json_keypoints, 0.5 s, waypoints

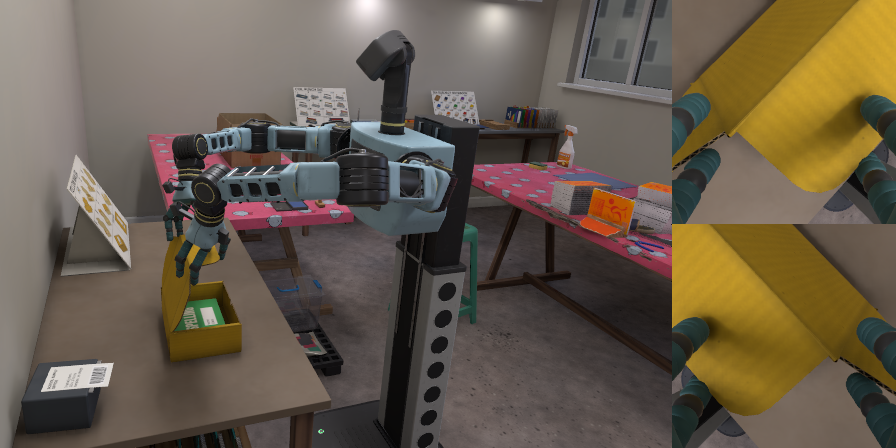R 540 -88 225, 7 39 -92, 69 -68 -23, 82, tips 19 -50 131, 19 48 131, -19 47 131, -19 -51 131. L 541 86 225, 7 -39 -92, -70 -67 23, 83, tips 18 50 131, 19 -49 131, -19 -48 131, -19 50 131. Base. Camera 703 1200 729, -37 -86 -34, -93 37 6
{"right": {"points": [530.7, -135.3, 334.6, 504.2, -53.8, 236.4, 574.9, -123.0, 212.6], "thumb": [19.3, -49.5, 131.5], "index": [18.6, 48.5, 130.9], "middle": [-18.6, 47.0, 130.8], "ring": [-18.6, -51.4, 130.7]}, "left": {"points": [532.0, 131.9, 335.1, 504.3, 50.9, 236.5, 577.0, 120.5, 213.0], "thumb": [18.5, 50.4, 130.8], "index": [18.6, -49.1, 131.4], "middle": [-18.6, -47.9, 130.9], "ring": [-18.6, 50.4, 131.2]}, "base": [0.0, 0.0, 0.000]}

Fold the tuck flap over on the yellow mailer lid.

{"right": {"points": [564.3, -109.0, 315.8, 532.6, -54.2, 201.9, 587.4, -139.1, 191.1], "thumb": [18.1, -49.4, 131.7], "index": [18.6, 48.8, 130.9], "middle": [-18.6, 49.4, 131.1], "ring": [-18.6, -48.2, 130.8]}, "left": {"points": [567.8, 106.6, 316.0, 537.2, 54.4, 201.9, 589.4, 133.2, 191.5], "thumb": [18.5, 44.8, 131.7], "index": [18.6, -42.6, 131.9], "middle": [-18.6, -41.6, 132.0], "ring": [-18.6, 43.5, 132.1]}, "base": [0.1, 0.2, -0.001]}
